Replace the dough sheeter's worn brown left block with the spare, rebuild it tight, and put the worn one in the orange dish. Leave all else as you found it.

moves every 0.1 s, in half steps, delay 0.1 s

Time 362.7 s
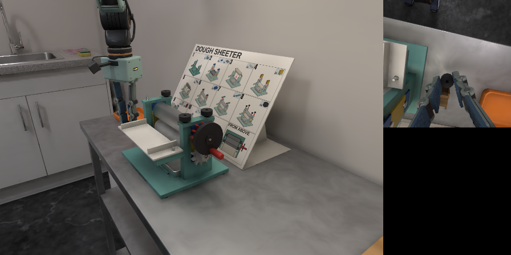C524 R454573433500600500409500542025e454445367

R510446494500402500500
R512446493500400500500
R513448490500402500500
R516446491500400500500
R516448488500400500500
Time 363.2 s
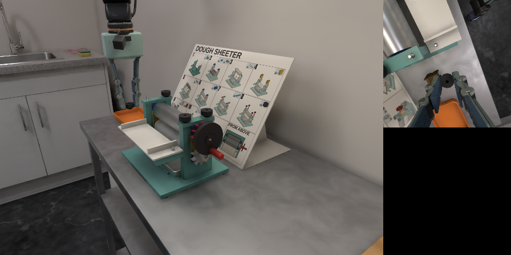C524 R457558431500600500413500451025e462442356

R518450487499400498500e533502465
R522454485499402498500
R527456483498400501500
R531462478498400501500
R535474473500402500500
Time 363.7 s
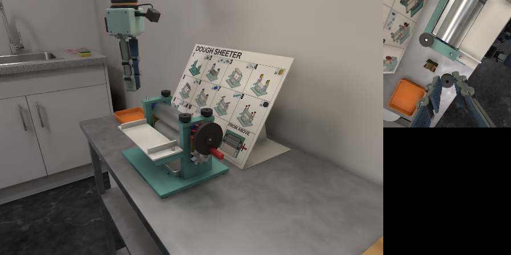C524 R463545426500600500489500401025e470442345

R535494473500406500500
R533512477499416498500
R523524485499444498500
R511526491500470500500
R505518497e514516501
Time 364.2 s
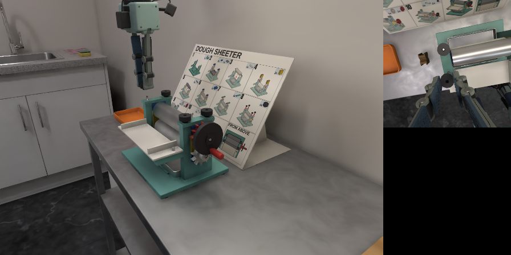C524 R472545420500600500564500423025e480447337

R500506500500498500500
R500500500
hold
hold
R500502500
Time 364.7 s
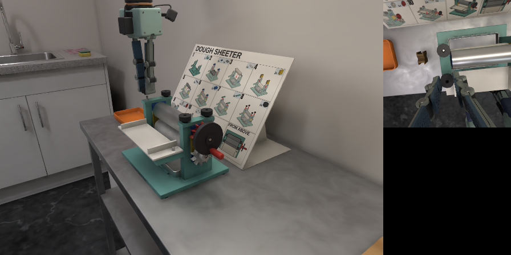C524 R472546419500600500566500425025e481448337

R498506501
R498508501
R501508502
R500508500
R500508500
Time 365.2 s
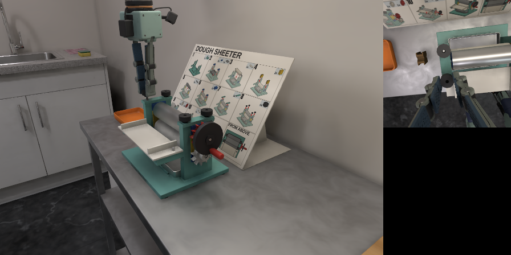C524 R472548420500600500566500425025e481448338

R500508500
R500508500
R500506500
hold
hold
R500504500500522500500
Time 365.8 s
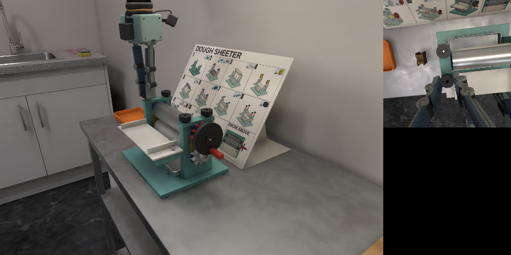C524 R472549420500600500566500425024e481449338

R500504500500550500500
R500504500500580500500
R500504500500600500500
R500504500500608500500e469476510
R500504500500610500500
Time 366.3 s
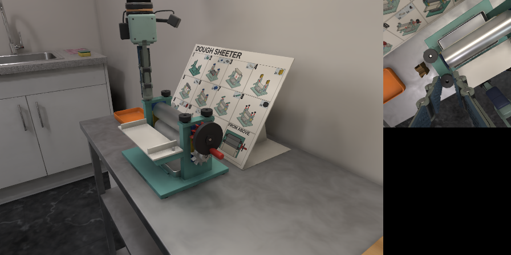C524 R472549420500600500517500402024e476444340

R498504501500612500500
R498504501500614500500
R498504501500612500500
R499504503500612500500
R501504502500614500500e470486512
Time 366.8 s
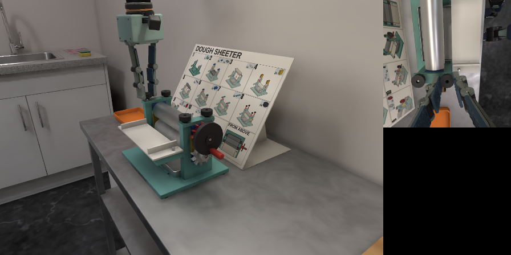C524 R472549419501600500424500435024e466437343

R501504502500610500500
R501504502500612500500
R501504502500610500500
R501504502500610500500
R501504502502614499500
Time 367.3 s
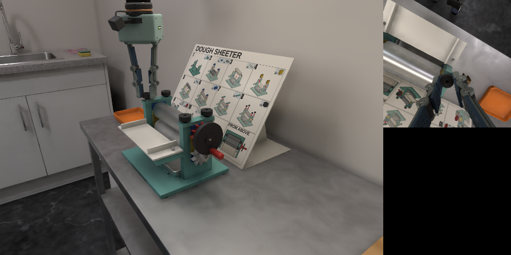C524 R472549420500600499406501533024e458434347

R501504502502612499500
R501504502500610500500e479494512
R501504502500612500500
R501504502500612500500
R503504501499612498500
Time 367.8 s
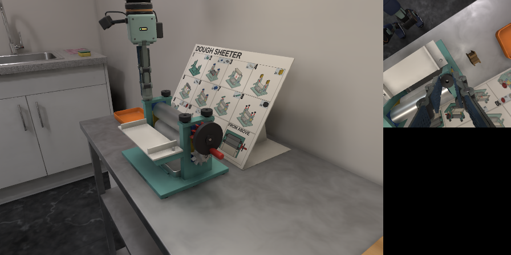C524 R472549420500600500482500598024e450431350

R503504501499610498500
R503504501500612500500
R502504499499610498500
R502504499499612498500
R502504499500604500500e483500507
